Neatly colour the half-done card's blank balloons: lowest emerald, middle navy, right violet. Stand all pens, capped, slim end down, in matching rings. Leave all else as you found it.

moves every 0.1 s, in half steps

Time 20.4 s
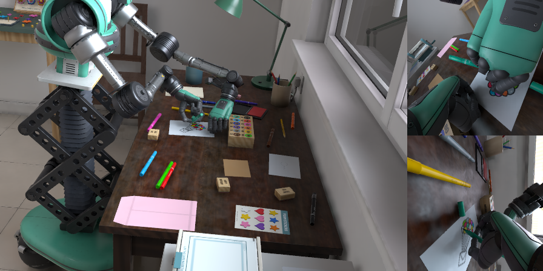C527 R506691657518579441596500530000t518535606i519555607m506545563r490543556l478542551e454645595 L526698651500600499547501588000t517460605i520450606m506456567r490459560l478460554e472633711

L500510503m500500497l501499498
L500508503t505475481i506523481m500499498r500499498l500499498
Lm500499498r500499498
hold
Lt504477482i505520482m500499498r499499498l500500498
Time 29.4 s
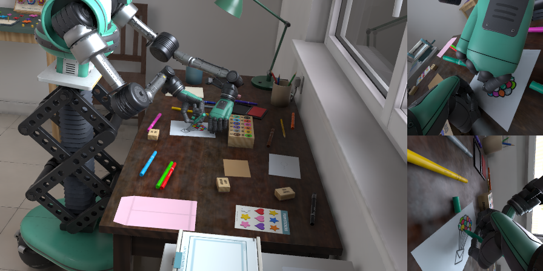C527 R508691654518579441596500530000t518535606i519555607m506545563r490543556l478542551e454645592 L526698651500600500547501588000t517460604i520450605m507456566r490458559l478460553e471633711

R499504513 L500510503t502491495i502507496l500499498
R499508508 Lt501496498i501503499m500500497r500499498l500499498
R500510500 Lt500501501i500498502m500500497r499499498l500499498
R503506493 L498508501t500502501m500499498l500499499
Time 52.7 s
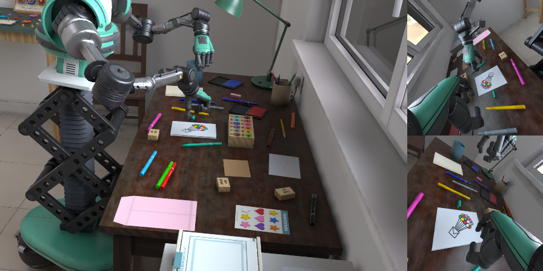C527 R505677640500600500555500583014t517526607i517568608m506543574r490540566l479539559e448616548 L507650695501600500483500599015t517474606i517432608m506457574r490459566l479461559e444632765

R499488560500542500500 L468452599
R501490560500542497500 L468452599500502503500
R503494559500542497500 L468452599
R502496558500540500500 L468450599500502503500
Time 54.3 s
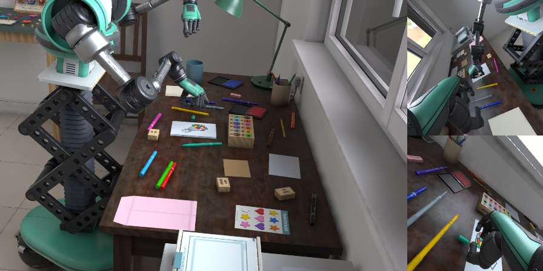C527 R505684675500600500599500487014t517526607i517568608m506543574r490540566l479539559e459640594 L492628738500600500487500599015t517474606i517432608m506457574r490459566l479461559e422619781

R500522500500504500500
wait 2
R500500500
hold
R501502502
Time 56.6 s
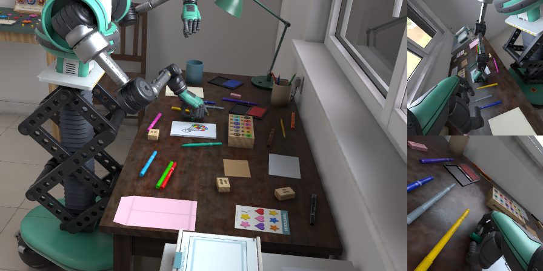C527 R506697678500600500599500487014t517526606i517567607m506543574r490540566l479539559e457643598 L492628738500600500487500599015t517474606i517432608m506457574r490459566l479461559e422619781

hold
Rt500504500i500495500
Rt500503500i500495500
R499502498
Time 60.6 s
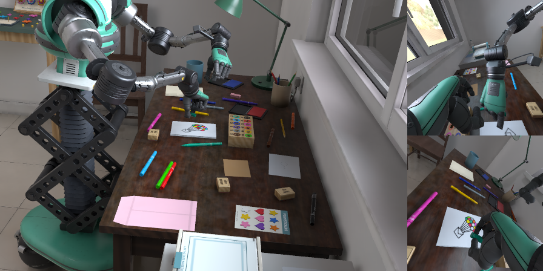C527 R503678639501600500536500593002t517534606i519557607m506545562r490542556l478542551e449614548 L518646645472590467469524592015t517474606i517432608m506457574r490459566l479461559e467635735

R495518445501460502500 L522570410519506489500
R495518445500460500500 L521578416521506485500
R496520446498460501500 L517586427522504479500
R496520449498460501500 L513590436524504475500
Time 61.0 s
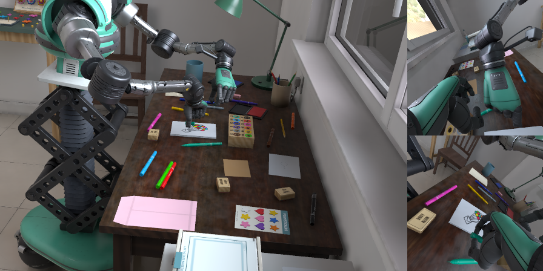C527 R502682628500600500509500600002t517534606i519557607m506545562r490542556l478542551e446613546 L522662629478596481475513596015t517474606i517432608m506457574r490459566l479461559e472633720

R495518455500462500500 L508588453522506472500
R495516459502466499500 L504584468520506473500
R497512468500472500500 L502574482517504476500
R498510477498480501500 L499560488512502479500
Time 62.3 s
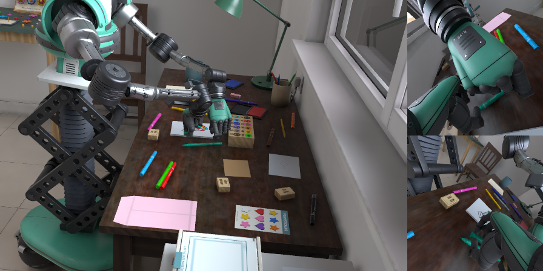C527 R501686618500600501480499598002t518534606i519557607m506545562r490543556l478542551e446614546 L524688622500600500479500598015t517474606i517432608m506457574r490459566l479461559e470635711

L499526506500492500500
L498530504500494500500
L500532503500496500500
L500528500500496500500
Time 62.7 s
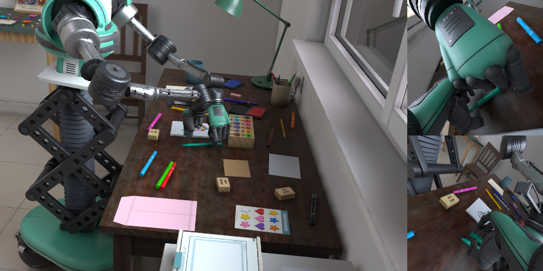C527 R501686618500600501480499598002t519534606i519557607m506545562r490543556l478542551e446614546 L524693622500600500476500597015t517474606i517432608m506457574r490459566l479461559e469637711

L501522502
L498514501
L500508500
hold
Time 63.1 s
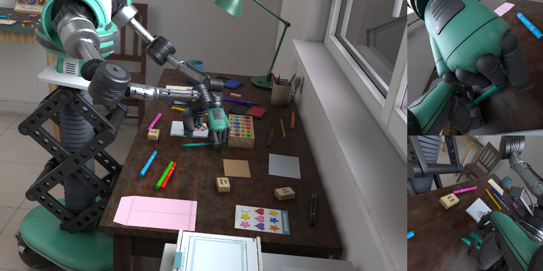C527 R501686618500600501480499598002t519534606i519557607m506545562r490543556l478542551e446614546 L524697622500600500474500597015t517474606i517432608m506457574r490459566l479461559e468637710

L500500500
Rt500508496
hold
hold
L500500500
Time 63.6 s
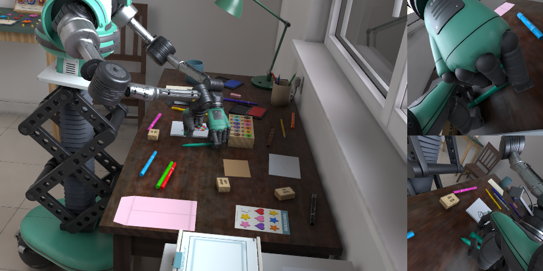C527 R501686618500600501480499598002t519534606i519557607m506545562r490543556l478542551e446614546 L524697622500600500474500597015t517474606i517432608m506457574r490459566l479461559e468637710

L500502500
Li500501500
Lt500498500
L500500500t501492498i501508497m500500498r500500498l500500499
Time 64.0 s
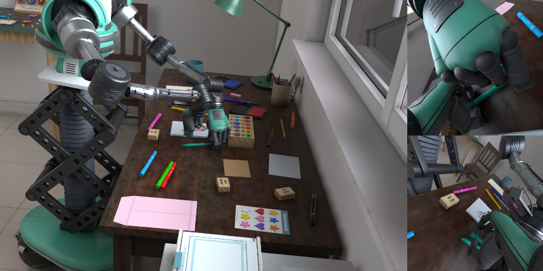C527 R501686618500600501480499598002t518534606i519557607m506545562r490543556l478542551e446614546 L524697622500600500474500597014t517474606i517433608m506457574r490459566l479461559e468637710

Lt500498500i500503500m500499500r500501500l500500501
Lt501495499i501506498m500500499r500500499l501500500
Lt500504501i500499501m500500501r500500501l501500501
L498500501t500501500i500502500
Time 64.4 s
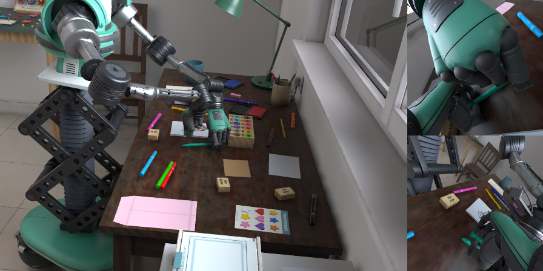C527 R501686618500600501480499598002t518534606i519557607m506545562r490543556l478542551e446614546 L524698622500600500474500597008t518470606i518437607m506457573r490460566l479461559e468637710

L498502501t501492497i502509497m500500499r500500498l500500498
Lt500499501i500499501m500500501r500500501l500501500
L500502500r500500501
Li498494502r500500501l500500501
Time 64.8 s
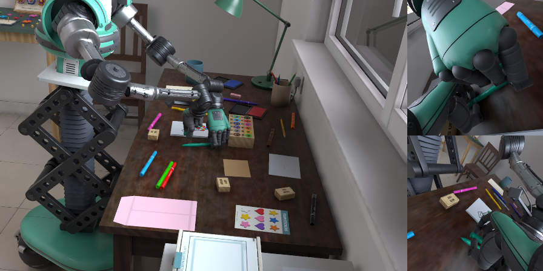C527 R501686618500600501480499598002t518534606i519557607m506545562r490543556l478542551e446614546 L524698622500600500474500597005t518468606i519439606m506457574r490460566l479461559e468638710

Li499495502
Li499496502
Li499497502
L500500500
Lt500499500i499499501
L500500500t500495500i500504501
L500500500
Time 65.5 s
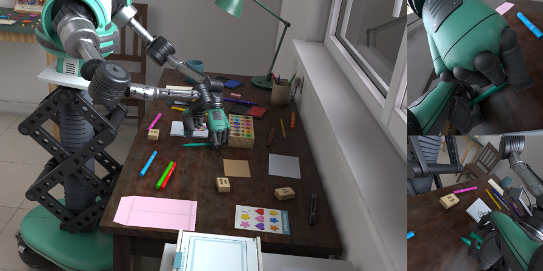C527 R501686618500600501480499598002t518534606i519557607m506545562r490543556l478542551e446614546 L524698622500600500474500597008t518469607i518436608m506457574r490460566l478461559e468638710

Li501505500
Lt500498500i501505500
Li501505500
Lt501496497i501506497m500500499r500500499
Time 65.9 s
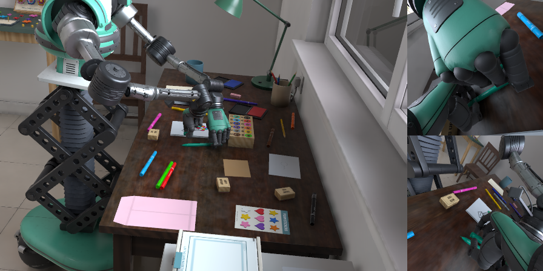C527 R501686618500600501480499598002t518534606i519557607m506545562r490543556l478542551e446614546 L524697622500600500474500597001t518465607i519441608m506457574r490460566l478461559e468638710

Lt502485490i503515490m500500497r500500497l500500498
Lt504476482i505522482l501500497
Lt503476483m500500497r500500497
Lt504476484i506524482m500500497r500500497l501499497
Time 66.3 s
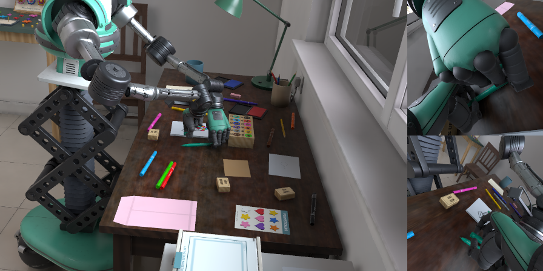C527 R501686618500600501480499598002t518534606i519557607m506545562r490543556l478542551e446614546 L524698622500600500474500597000t518463604i519443607m506457571r490460563l479461557e468638710

Lt503476484m500500497r500500497
Lm500500497r500500497l500499498
Lm500500497r500500497l500500498
R490502497t501506497i500494497
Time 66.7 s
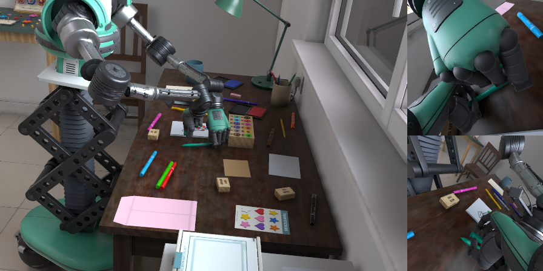C527 R501686618500600501480499598002t518534606i519557607m506545562r490543556l478542551e446614546 L524698622500600500474500597000t518462605i518443607m506457568r490460560l479460554e468638710

R478504493498498501500 Lm500500497r500499497l500499498
R466506490t500505498i500495498
R456508487500498500500e476486480
R452514488500498500500t500504498 Li506525481m500499498r500499499l500499499
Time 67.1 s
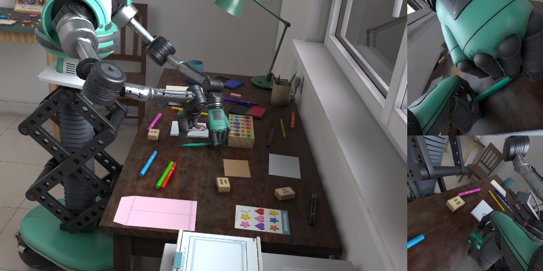C527 R495687616500600500479500598002t518534606i518557608m506545562r490543556l478542551e442613543 L524698622500600500474500597000t518462605i518443607m506457565r490459557l478459552e468638710

R455522488i501495498
R461532491
R474538494 Lm500499499r499499499
R486536498
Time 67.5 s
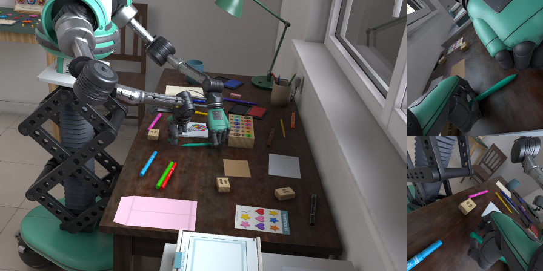C527 R488693614500600500478500598002t518534606i519557608m506545562r490543556l478542551e437613541 L524698622500600500474500597000t518462605i518443608m506455563r490458556l478458551e468638710

R497530500
R500518500
hold
Rt500503498
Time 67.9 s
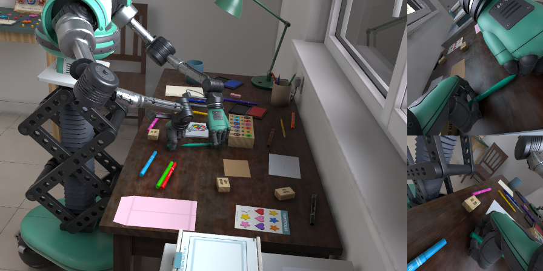C527 R487697614500600500478500598002t518534606i519557608m506545562r490543556l478542551e438615542 L524698622500600500474500597000t518462605i519443608m506455563r490458556l478458551e468638710

R500500500
hold
hold
R500502500
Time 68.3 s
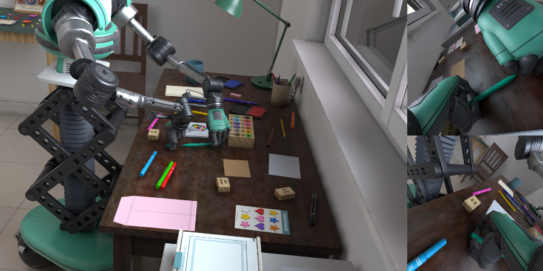C527 R487697614500600500478500598002t518534606i519557608m506545562r490543556l478542551e438615542 L524698622500600500474500597000t518462605i518443608m506455563r490458556l478458551e468638710

R500504500
hold
hold
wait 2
R503502500t500504498i501495497m500500501
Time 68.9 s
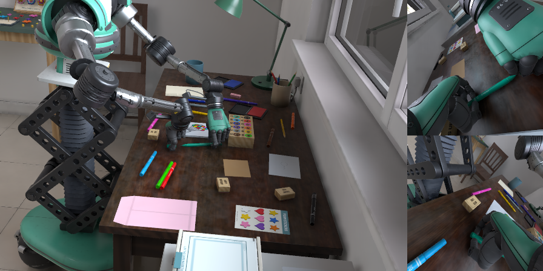C527 R487697614500600500478500598002t518534606i519557608m506545562r490543556l478542551e438615542 L524698622500600500474500597000t518462605i518443608m506455563r490458556l478458551e468638710

R505502504t500507497i501492496 Lt503477485i506525480r500499500
R511502505t500508496i501491495
R515500504t501509496
R521500505i502491496
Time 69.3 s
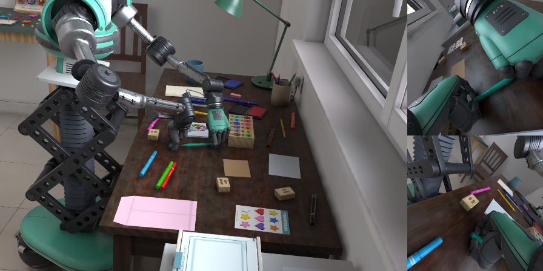C527 R489698614500600500478500598002t518534606i519556607m506545563r490543556l478542551e439615543 L524698622500600500474500597000t518462605i519443608m506455563r490457556l478458551e468638710

R523500505
R527500507
R529500506
R526502506
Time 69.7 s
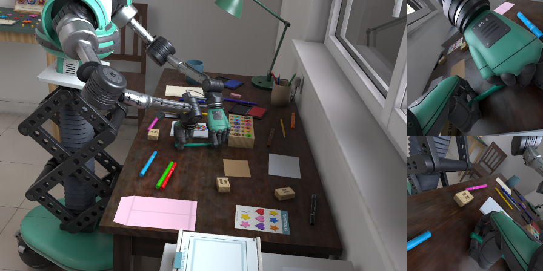C527 R494698616500600500478500598002t518534606i520556607m506545563r490543556l478542551e442617545 L524698622500600500474500597000t518462605i519443608m506455563r490457556l478458551e468638710

R521502505
R515502504
R511502502
hold
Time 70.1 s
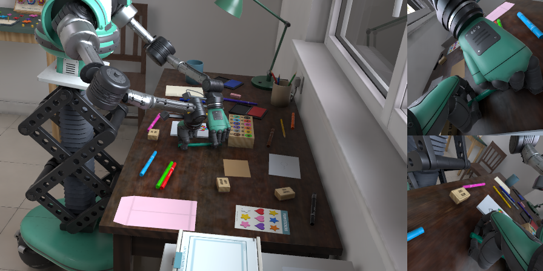C527 R497698617500600500478500598002t518534606i520556607m506545563r490543556l478542551e445618547 L524698622500600500474500597000t518462605i519443608m506455563r490457556l478458551e468638710

hold
hold
R503500500t501516492i502485491r500500501l501499501
R506502501t503524484i504478483m500500501
R508502501t504527482i505476481
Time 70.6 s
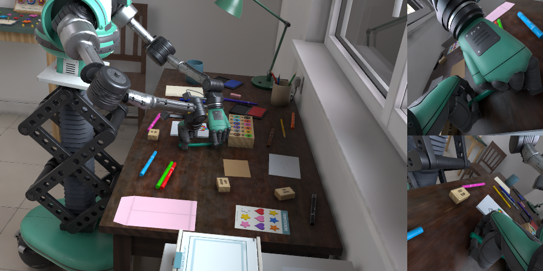C527 R498698617500600500478500598001t518534606i519556607m506545563r490543557l478541551e445618547 L524698622500600500474500597000t518462605i519443608m506455563r490457556l478458551e468638710

R511500502m500499500r499500499
R514500502t503526483m500500499l500501499
R516500501
R518500502 Li507525479
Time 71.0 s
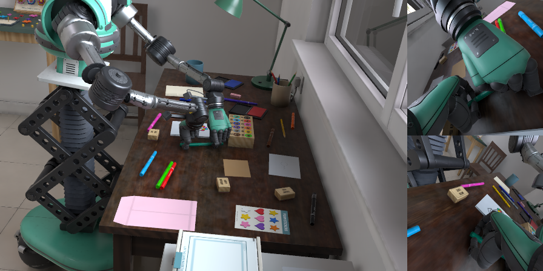C527 R499698617499600500478500598000t519535605i519556607m506545563r490543556l478542551e446619548 L525697623500600500474500597000t517462605i518443608m506455563r490457556l478458551e468637710

R518500502
R518500502
R518500502
R518500502
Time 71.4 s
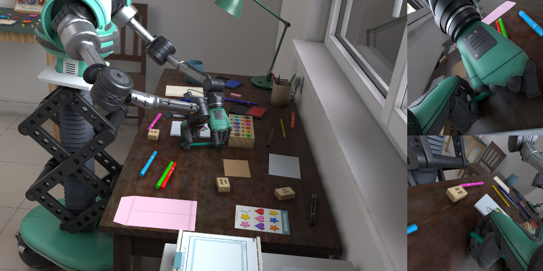C527 R500698618499600500478499597000t520535605i519556607m506545563r490543556l478542551e447619549 L525697623500600500474500596000t516462605i518443608m506455563r490457556l478458551e468637710

R520500500
Lt506478486
hold
hold
R507500495
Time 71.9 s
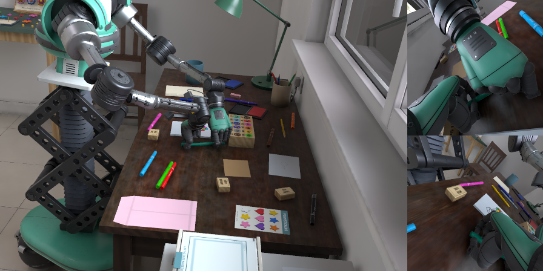C527 R500698618499600500478499597000t520535605i519556607m506545563r490543556l478542551e447619550 L525697623500600500474500596000t515462605i518443608m506455563r490457556l478458551e468637710

R498500494
R490500493
R487500495t501520487i504481487 Lt505483490i505520485
Rt501507496i502492496 Lt501494497i501508496
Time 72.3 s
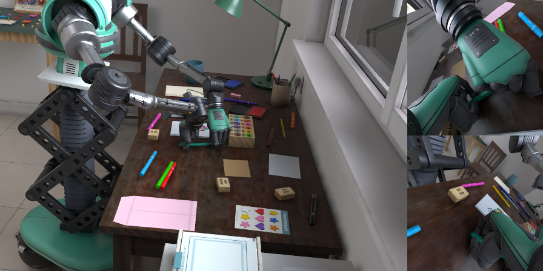C527 R499698617500600500478500598000t519536605i519556607m506545563r490543556l478542551e445618548 L524697622499600500474500597000t517462605i518443608m506455563r490457556l478458551e468637710

R496500498t501499500i500499500 Lt499500500i500500501
Rt501499500i500501500 Lt499501500i500499500
Rt501498500i499501499 Lt499501500i500498500
Rt501498499i500501499 Lt500502500i500498499
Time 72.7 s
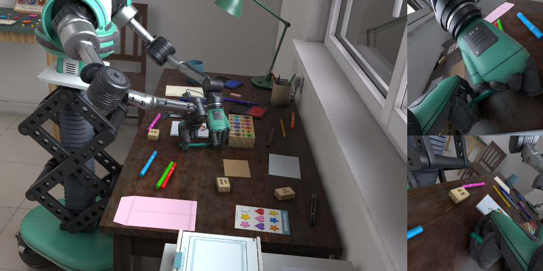C527 R498697617500600500478500598003t520534606i519558608m506545563r489543556l478542551e445618547 L524697622500600500474500597002t516465606i518442608m506455563r490457556l478458551e468638710

Rt500494500i499506500m500499502r500499501l500499501 Lt499505501i499494500m500501502r500501501l500501501
Rt498490500i498510500m500499505r500499502 Lt500510502i499490500m500501505r500500503l500500503
Rt497492501i498512500m500498507r500498506l501498505 Li499489500m500500506r500501504l500501504
Rt498498501i498509500m500499507r500499504l501499503 Lt501504500i499491500m500500506r500503504l501502506
